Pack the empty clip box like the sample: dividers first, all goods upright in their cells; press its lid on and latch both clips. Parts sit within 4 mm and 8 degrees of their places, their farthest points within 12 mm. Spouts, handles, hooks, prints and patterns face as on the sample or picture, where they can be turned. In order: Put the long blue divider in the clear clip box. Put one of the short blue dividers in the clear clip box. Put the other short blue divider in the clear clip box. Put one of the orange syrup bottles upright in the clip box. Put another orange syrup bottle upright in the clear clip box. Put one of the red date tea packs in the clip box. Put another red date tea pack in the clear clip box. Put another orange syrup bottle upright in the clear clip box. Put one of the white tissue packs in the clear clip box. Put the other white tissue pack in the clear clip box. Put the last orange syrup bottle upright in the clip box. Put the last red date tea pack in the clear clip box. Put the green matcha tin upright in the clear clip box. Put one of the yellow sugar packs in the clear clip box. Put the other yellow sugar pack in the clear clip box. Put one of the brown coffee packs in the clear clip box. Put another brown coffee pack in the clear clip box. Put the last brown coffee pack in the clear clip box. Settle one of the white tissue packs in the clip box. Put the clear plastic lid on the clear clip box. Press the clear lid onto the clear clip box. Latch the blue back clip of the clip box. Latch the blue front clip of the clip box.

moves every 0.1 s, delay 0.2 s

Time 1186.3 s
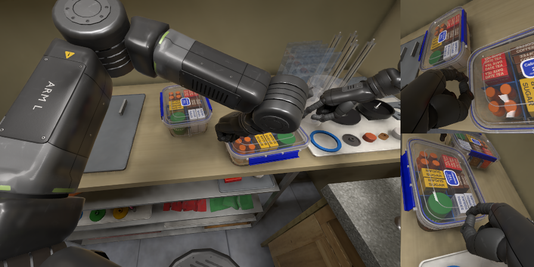C548 R590591338502600494416505554000t533578595i528610622m505540564r490537559l478538554e616545254 L523591320508599493553490416000t533422595i529390621m506460564r490462559l478462555e459521319 E519543

R491497499499500493500e495488504 L507499501
R495498499e497493502 L503499500499500500500
R497498499
hold
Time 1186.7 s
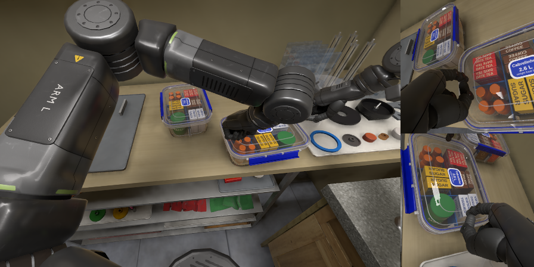C548 R587590338511599493417513554000t533578595i528610622m505540564r490537559l478538554e615541255 L527591321508599488553486416000t533422595i529390621m506460564r490462559l478462555e461522320 E519543

hold
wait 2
L498499500
R497498499 L497499500
hold
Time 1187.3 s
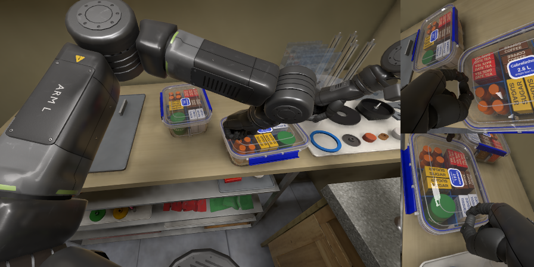C548 R587590338511599493417513554000t533578595i528610622m505540564r490537559l478538554e615541255 L527591321508599488552486416000t533422595i529390621m506460564r490462559l478462555e461522320 E519543

hold
hold
R499502499 L498502500
R499505499 L498505500
R500509499500499499500 L498508500
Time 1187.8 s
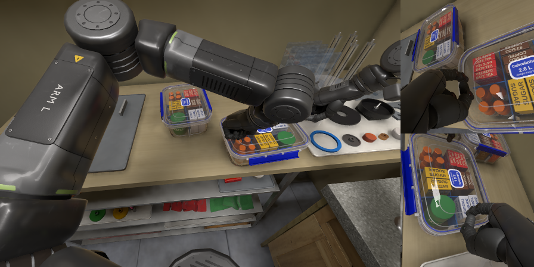C548 R586590338511599493417513554000t533578595i528610622m505540564r490537559l478538554e615541255 L526591321508599488552486416000t533422595i529390621m506460564r490462559l478462555e460522320 E519543

R500509499 L499508500
R500510499 L499509500
R500510498 L499510499
R500512499 L499513500
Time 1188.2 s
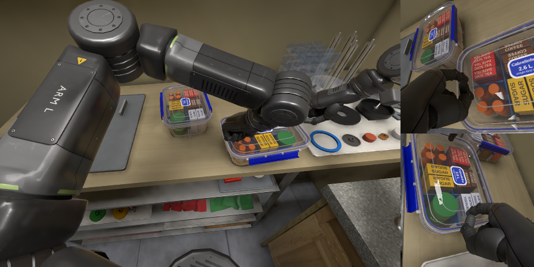C548 R587593338512599493416514553000t533578595i528610622m505540564r490537559l478538554e615542255 L526593321508599489552486416000t533422595i529389621m506460564r490462559l478462555e461524320 E519543

R499514499 L498514501
R499514500498499498500 L498513502496499500500
hold
hold
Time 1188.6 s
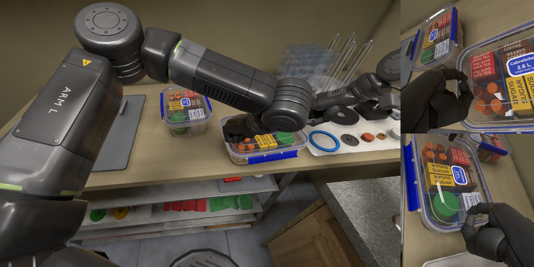C548 R587594339509599495416510554000t533578595i527613620m505540564r490537559l478538554e616544257 L526595323507599493552490415000t533422595i529387620m506460564r490462559l478462555e462525322 E519543

hold
R498508501 L497506503
R498502501 L497500503
R497492501 L497488503
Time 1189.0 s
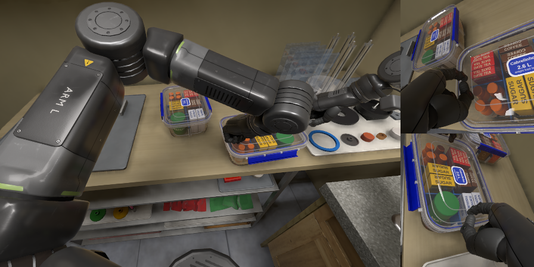C548 R587594339508600496416509553000t533578595i527613620m505540564r490537559l478538554e616545256 L526595323506600494553491416000t533422595i529387620m506460564r490462559l478462555e463524322 E519543

R497482500 L498477502495500498500
R498471499e495482502 L498465501497501498500e490483495
R497464497e496480501 L495461500499503499500e487479494
R489464495500504499500e497480498 L482466506500510499500
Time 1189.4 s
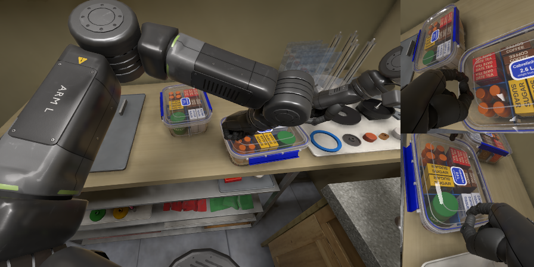C548 R587591338511599493416513553000t533578595i528610621m505540564r490537559l478538554e615541255 L526589322507599489553487416000t533422595i529390621m506460564r490462559l478462555e460521319 E519543

R477469493500509501500e499483497 L467476515499517498500
R461480492500516502500e502484493 L453487524499525497500
R448490489499520503500 L445495528500529496500
R441499487499523503500 L443501529500531496500
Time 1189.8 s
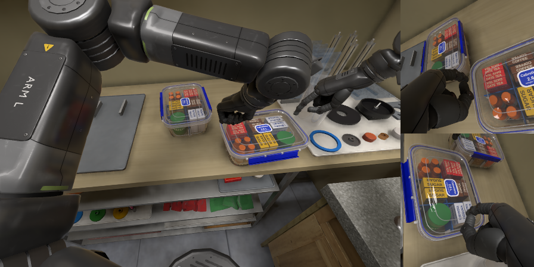C548 R582579337510599492420513558000t533578595i529610621m505540564r490537559l478538554e615534254 L518578326507599487540485409000t533422595i529390621m506460564r490462559l478462555e443517319 E519543

R440500486500525504500 L445501528501531496500
R440500485500525504500e491477502 L446500528501531497500e421527479
R439500484500525504500 L445500528501531497500e427528473
R441500485500525504500 L445500528500531497500e436527469
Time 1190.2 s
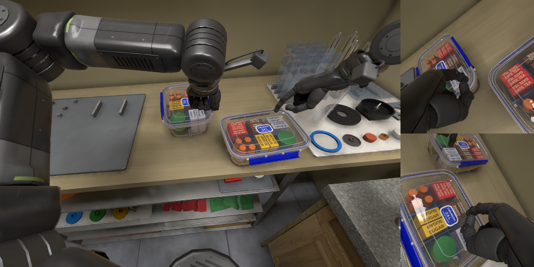C548 R561578332504599490440510580000t533578595i529610621m505540564r490537559l478538554e614528252 L499578336507599484501484401000t533422595i529390621m506460564r490462559l478462555e412526315 E519543

R441501486500525504500 L445501528500531497500
R441501486500525504500 L446501528501531497500
R441501485500525504500 L446501528501531497500
R441501485500526504500 L447500528501531496500
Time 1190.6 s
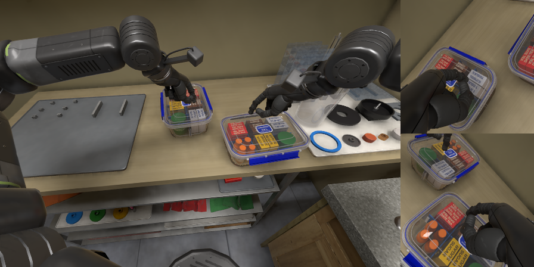C548 R538578327496599490468508594000t533578595i529610621m505540564r490537559l478538554e605517258 L478579348504598482461485409000t533422595i529390621m506460564r490462559l478462555e391537304 E519543

R442500485500526505500e449475522 L447500528501531496500
R446500486500524504500e447478520 L449500527501531497500
R452500487500521504500e449482516 L452500524501529498500
R460500489500517503500 L460499520501524498500
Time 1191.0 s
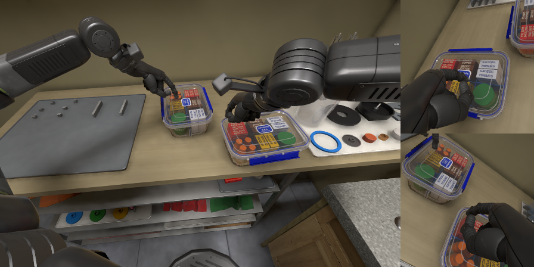C548 R516579322489599493499507600000t533578595i529610621m505540564r490537559l478538554e587507266 L458579359502598481429489431000t533422595i529390621m506460564r490462559l478462555e384543298 E519543

R468500490500514503500 L468499516501520498500
R478499493500510502500 L479499511501514499500
R485499495500507501500 L486499507501510499500
R493499497500504501500
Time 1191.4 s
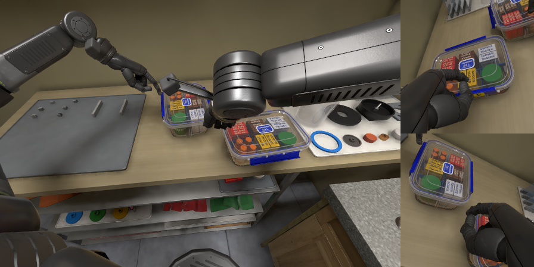C548 R501579318484599496520507598000t533578595i529610621m505540564r490537559l478538554e573503269 L443579366500598482411492455000t533422595i529390621m506460564r490462559l478462555e386544300 E519543

L497499500
hold
L500499498500500501500
hold
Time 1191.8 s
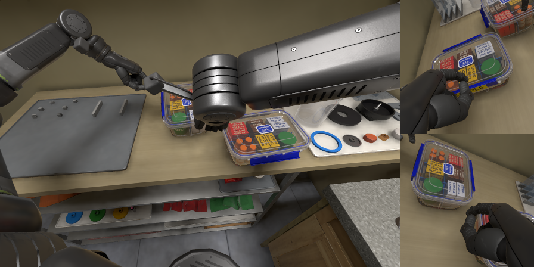C548 R498579318483598497525508597000t533578595i529610621m505540564r490537559l478538554e571503270 L440579368500598482408493461000t533422595i529390621m506460564r490462559l478462555e386544301 E519543

hold
hold
R502499498 L503498499
hold
hold
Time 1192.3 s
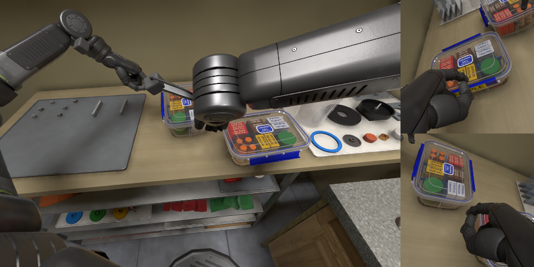C548 R498579318483598496525508597000t533578595i529610621m505540564r490537559l478538554e571503270 L440579368499598482408492461000t533422595i529390621m506460564r490462559l478462555e387544301 E519543

R501499499
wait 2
B500501498
B499503490
B497506477
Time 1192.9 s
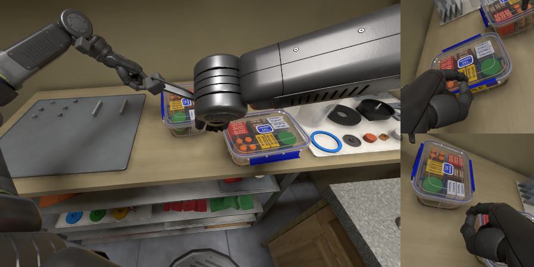C548 R498579318483598497525508597000t533578595i529610621m505540564r490537559l478538554e571503270 L441579368499598482408492461000t533422595i529390621m506460564r490462559l478462555e387544301 E519543

B495510464
B493514452
L500499498 B492517442
B492519433
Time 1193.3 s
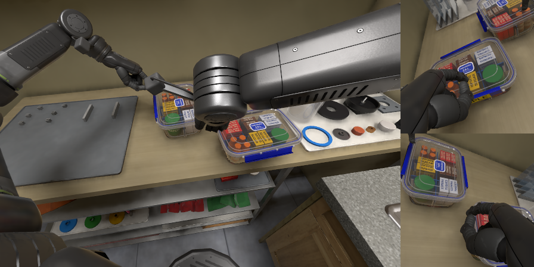C548 R498579318483598496525508597000t533578595i529610621m505540564r490537559l478538554e571503270 L440579368499598482408492461000t533422595i529390621m506460564r490462559l478462555e386544301 E519543

B491521426
B491522420
B490523418
B491523418
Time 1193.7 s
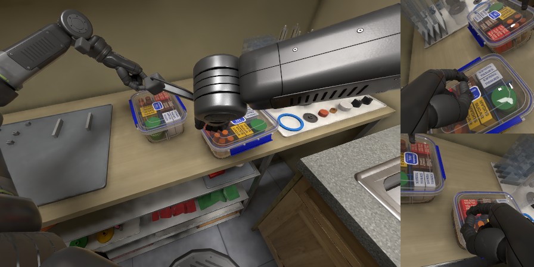C548 R498579318483598496525508597000t533578595i529610621m505540564r490537559l478538554e571503270 L441579368499598482408492461000t533422595i529390621m506460564r490462559l478462555e387544301 E519543

B490523420
B491522425
B491520430
B493518438
